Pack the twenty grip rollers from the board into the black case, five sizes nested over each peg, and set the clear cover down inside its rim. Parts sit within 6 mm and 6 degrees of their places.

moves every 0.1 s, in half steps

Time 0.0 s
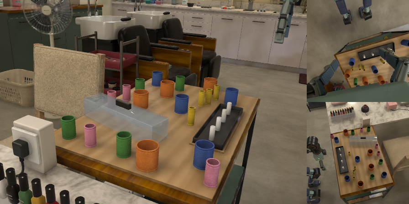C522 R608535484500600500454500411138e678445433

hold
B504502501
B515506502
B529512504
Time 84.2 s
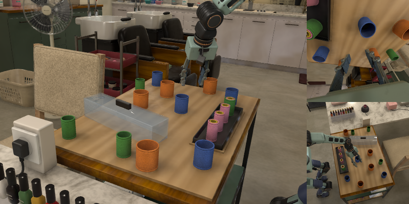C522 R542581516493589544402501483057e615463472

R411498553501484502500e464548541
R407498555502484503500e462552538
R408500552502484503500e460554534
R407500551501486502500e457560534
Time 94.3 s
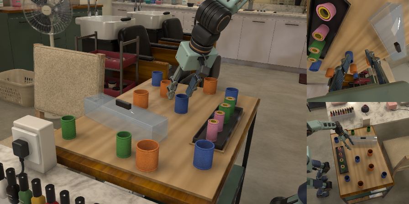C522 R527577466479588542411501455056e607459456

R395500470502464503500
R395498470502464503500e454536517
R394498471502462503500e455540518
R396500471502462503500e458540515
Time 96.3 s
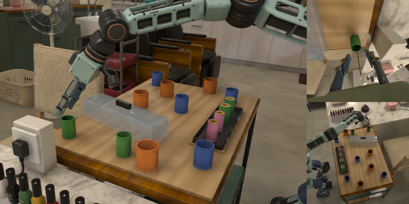C522 R445583442448585510481500402056e567508454

hold
hold
hold
R500516500
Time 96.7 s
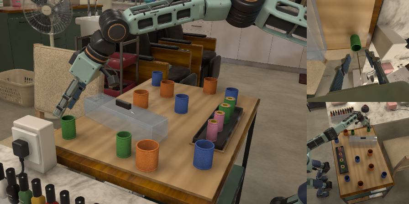C522 R445583442448585510481500402056e567508455

R500534500
R498548501
R498548501
R500540500
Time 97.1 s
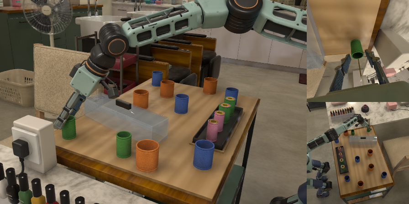C522 R445593442448585510481500402056e565512454

R500524500500500500460
R501514502500500500460
R500508500500500500460
R500502500500500500460
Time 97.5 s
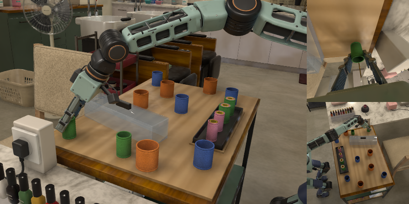C522 R445596442448585510481500402039e565514454

R500500500500500500490
R500500500500500500490
R500500500500500500490
hold
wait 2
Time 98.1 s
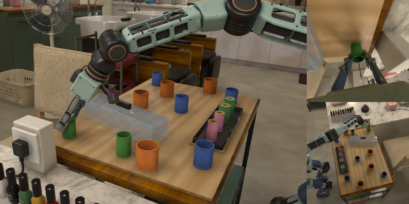C522 R445596442448585510481500402038e565514454

R504474500500502500500e504488507
R510446501500504500500
R526422506500512500500
R546418508500522500500
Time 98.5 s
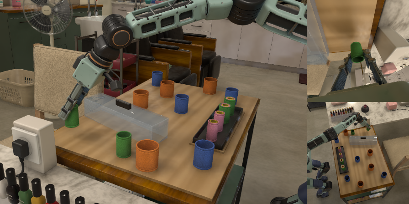C522 R449584443448584513474500403038e568506456

R569422512500526500500
R585440516501528497500e550412511
R596458519501532497500e553418509
R601472516499532498500
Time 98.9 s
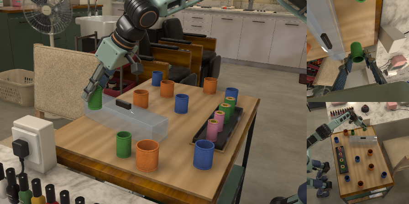C522 R467571446452584524454499411038e579486458

R605484519499534498500
R609492521500536496500
R607498518500536496500
R608500519501536497500e544452489
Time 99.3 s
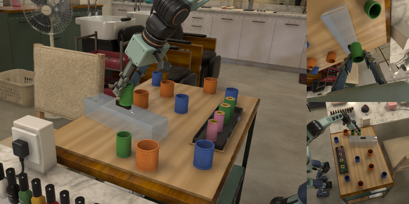C522 R490569450459584535433499425038e590471455

R607500518499536498500
R607502518499538498500
R608502519501538497500
R607500518501538497500
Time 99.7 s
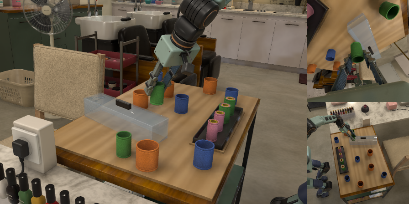C522 R513569454470584545416499445038e601462452

R607500518499536498500
R608502517499536498500e545472486
R608502517499534498500
R607502518498534497500
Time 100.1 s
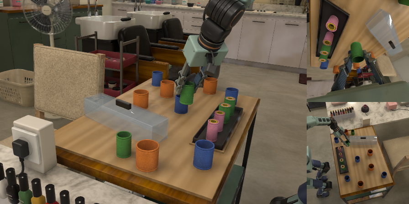C522 R536569458482585550405499468038e611454447

R606500516501532497500
R606502516501530497500
R596512515499526498500
R578522511499522498500
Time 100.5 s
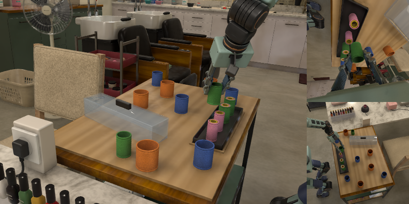C522 R557571461493585553401499488038e622449442

R545528507499514498500
R520528503499508498500
R507524501
R502516499
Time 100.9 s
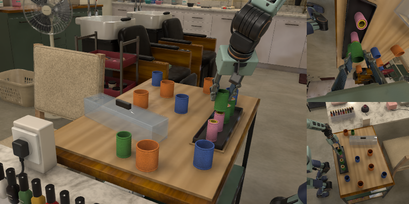C522 R561576462496585553400500493038e620450442

hold
R500502500
hold
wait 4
R499502498
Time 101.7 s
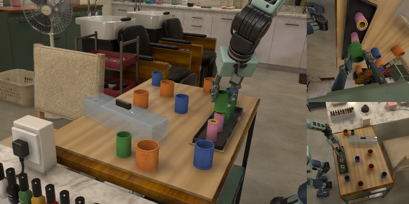C522 R562577462496585553400500493038e619450443

R498506497
R497508499
R498508501e491506512
R500510500
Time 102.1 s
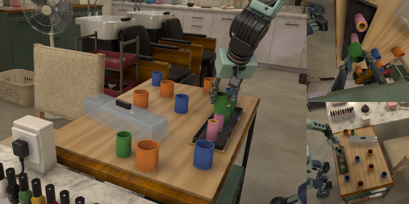C522 R561578462496585553400500493038e618451444

R502516499
R500526500
R500536500
R500544500
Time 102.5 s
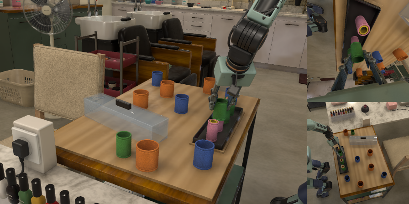C522 R561585462497585553400500493038e613454447

R500546500
R499540498
R500530500
R500520500
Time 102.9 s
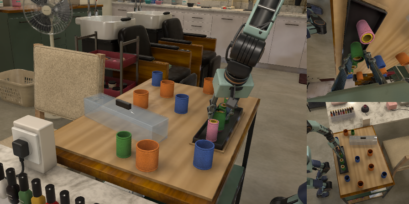C522 R561593462497585553400500493038e605458449

R500512500
R500506500
hold
hold
hold
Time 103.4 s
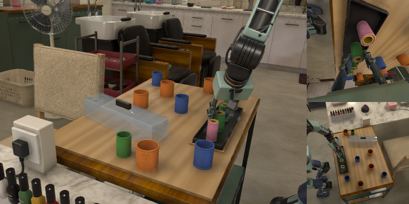C522 R561594462496585553400500493038e603459450

R500500500500500500513
hold
hold
hold
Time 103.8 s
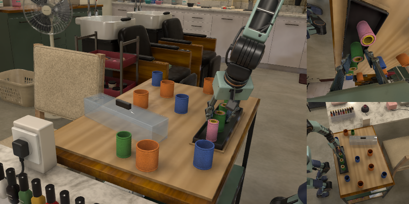C522 R561594462496585553400500493052e603459450

hold
hold
R500486500
R500462500
R499442498
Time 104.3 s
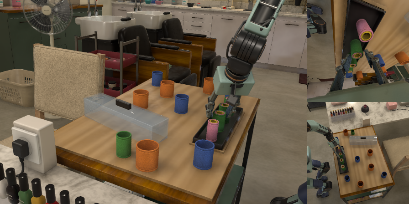C522 R561589462496585553400500493052e607457448

R498436497
R487446494500498500500e539480487
R472468486500494500500
R451488475499488498500
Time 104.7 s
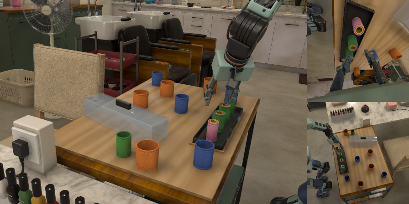C522 R557579459494585552401499490052e615452445

R433498462499482498500
R418500457497474499503
R410500450497468499500
R409500448497466499505
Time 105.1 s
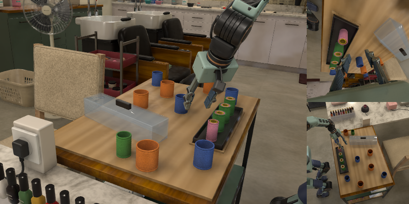C522 R539579449486586549404501470056e607456446

R408502447497464499500e458528510
R410502450496464500500e461528513
R411500452496464500500e464528509
R410500450496464500500e462528506
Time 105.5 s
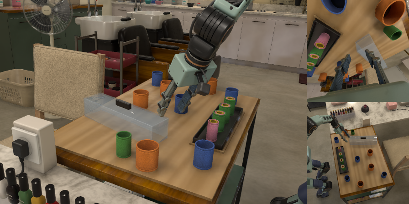C522 R520579438475588541415501447057e597463448

R410500450497464499500e462532506
R409500448497464499500e459536505
R408502447497464499500e457540501
R412502451498468501500e458540499
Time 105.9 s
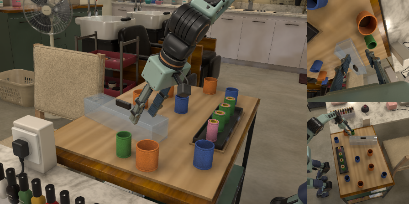C522 R500579427467589532432501427057e588471449

R423506458498476501500
R443510468498482501500
R463514480498488501500
R481512490
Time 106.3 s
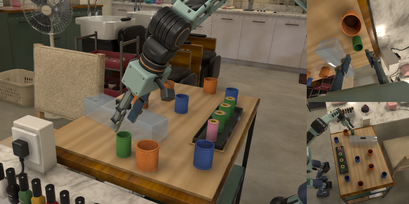C522 R490582421464589527441501420057e580479447

R492512498
R497508499
hold
hold
hold
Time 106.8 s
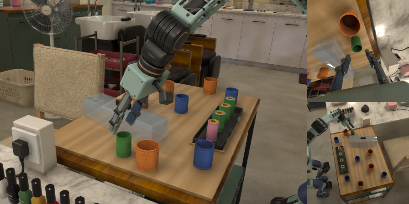C522 R489583421463589527441500419057e579480447

hold
hold
R499516498
R498534497
R498548497
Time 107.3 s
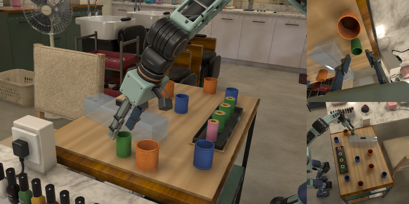C522 R489588420464589527441500419057e578482447

R498546501
R500538500
R500526500500498500460e492514507
R502514499498498501460
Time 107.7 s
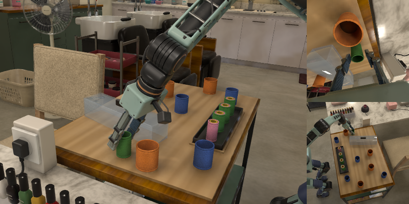C522 R489595420463589527441500419050e575485446

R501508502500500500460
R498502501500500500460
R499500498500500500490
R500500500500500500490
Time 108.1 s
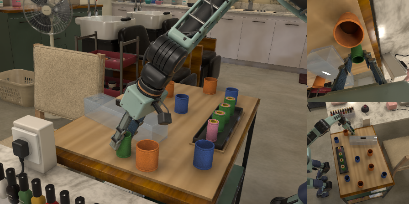C522 R489596420463589527441500419039e575486447

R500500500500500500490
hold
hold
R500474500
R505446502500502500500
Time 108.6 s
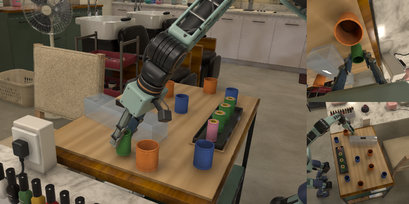C522 R489592420463589527441500419039e576485447

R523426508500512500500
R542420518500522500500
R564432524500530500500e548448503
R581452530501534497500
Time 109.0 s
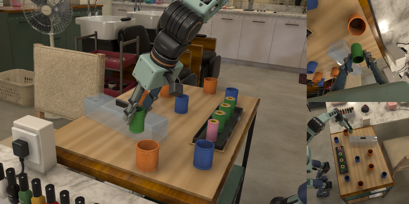C522 R500577424467589532428499430040e585474447

R589474535501536497500
R591486536501538497500
R590496537502538499500
R589500535502538499500e536470498
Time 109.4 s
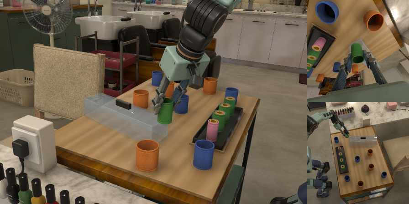C522 R519574432477589540412499452039e595464446

R590500534499538498500
R590500534499538498500
R594502536501538497500
R594502536501536497500
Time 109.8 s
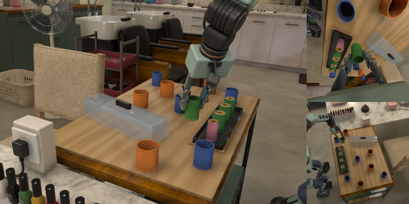C522 R538574439489589544403499477039e604458445

R588502533501530497500
R576504528499524498500e537482497
R553508521500516500500e524490502
R535510513502510499500
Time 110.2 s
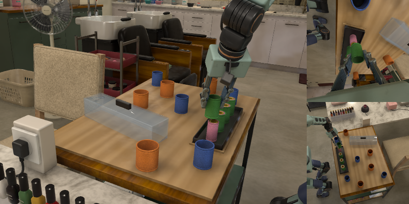C522 R552575445496589545400499492039e613453444

R517512506501504497500
R505512502
R500508500
hold
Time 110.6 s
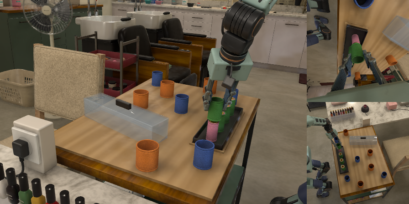C522 R554577445497589545400500493039e612453444

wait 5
R499502498498500501500
R498506497496500500500
R499508498
R500510500
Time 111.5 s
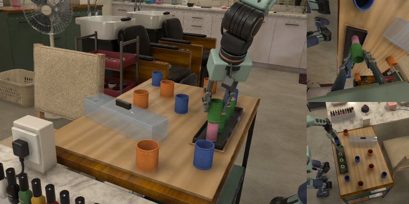C522 R553578445497590543400500493039e612454445

R500512500
R500516500
R500526500
R500536500
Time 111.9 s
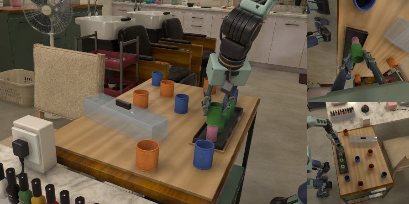C522 R553582445497590544400500493039e609455446

R500544500
R500546500
R500538500
R499530498
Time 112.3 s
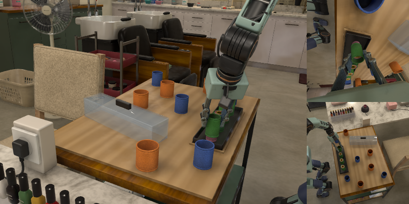C522 R553591445498590544400500493039e601460447

R500520500
R500512500
R500504500
R500502500
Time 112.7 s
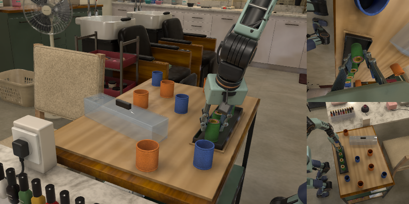C522 R553594445497590544400500493039e599461447

hold
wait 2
R500500500500500500513
hold
hold
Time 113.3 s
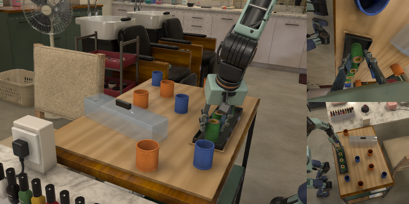C522 R553594445497590544400500493048e599461447

hold
R500486500
R500460500e530480499
R495442516e546472504
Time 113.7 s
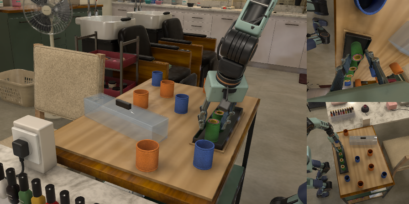C522 R553590445497590544400500493052e602459447

R486442545500498500500e552472507
R477458573500494500503e544482517
R472478592500490500500e527494528
R469494600502488499505e514504536
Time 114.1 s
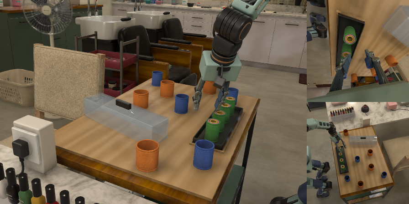C522 R549581459495590543401500489055e611455451

R468500601502488499500
R468500601501486502505
R469500600501486502500
R469500603503484501500
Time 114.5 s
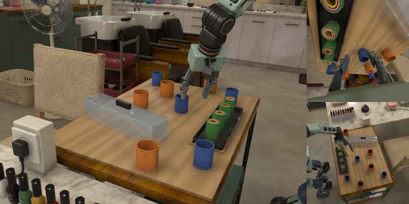C522 R542581480491590543402500479065e613458459

R469502603503484501500
R468500601501484502500e505522550
R468498601501484502500e506526554
R467500599501484502500
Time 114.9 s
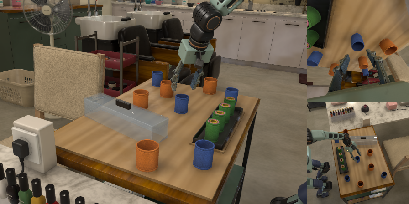C522 R535581503486590542405500468065e613462470

R467500599501484502500
R468500601501484502500
R468500601501484502500
R466500602503482501500e505548557
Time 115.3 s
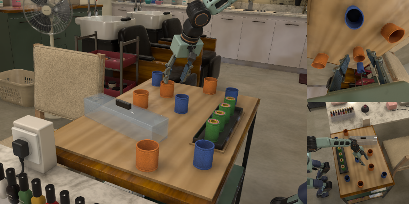C522 R528581525481590540410500457065e614470481

R466500602503484501500
R466500602501484502500
R465498600501484502500
R466498602501486502500
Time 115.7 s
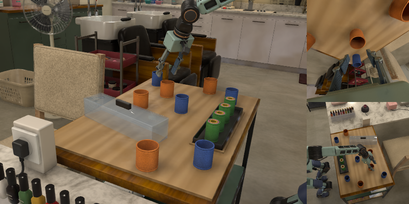C522 R521581547476590537416500446065e614483493

R464498599501486502500
R466500595501488502500
R471502583504490502500
R475502562504492502500
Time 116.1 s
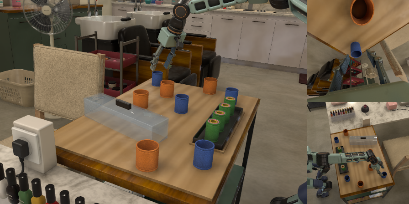C522 R514582568473590535421500439065e609499500

R482504542
R489506525
R493508511
R496506505
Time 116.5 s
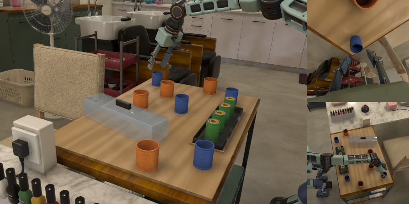C522 R512583574472589535422500437065e605507501

hold
hold
hold
hold
hold
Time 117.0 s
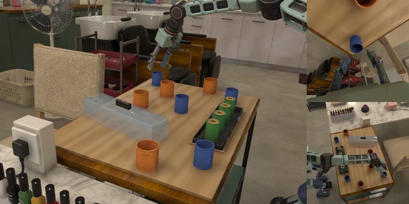C522 R512583574472589536422500438065e604507501

R500516500
R499534498e502518508
R499546498
R500548500
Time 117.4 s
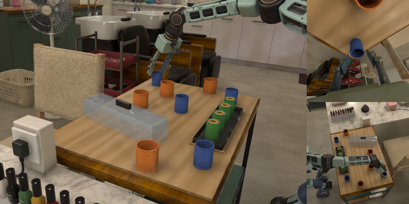C522 R512591574472589536422500438065e605510503

R500538500500498500500
R499526498500498500460
R500512500500500500460
R500506500500500500460
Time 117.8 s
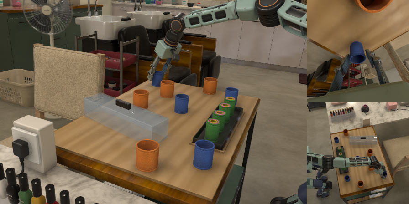C522 R512596574472589535422500437054e604512503

R500502500500500500460
R500502500500500500460
R500500500500500500490
R500500500500500500490
